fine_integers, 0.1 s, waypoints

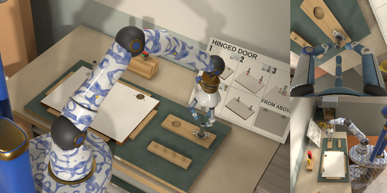R 545 -197 134, 0 1 -100, 49 -87 -1, 40, tips 0 -28 147, 24 14 146, -24 14 147. Base. Camera -597 -817 1411, 57 46 -68, 65 -76 4
54506,-19651,13433,-30330,-7971,8,3976,0,-2783,14673,2420,1397,14643,-2398,1419,14669,0,0,0

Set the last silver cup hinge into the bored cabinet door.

54445,-19722,12659,-30368,-8099,-194,3923,0,-2788,14671,2380,1368,14637,-2405,1427,14664,-23,27,1
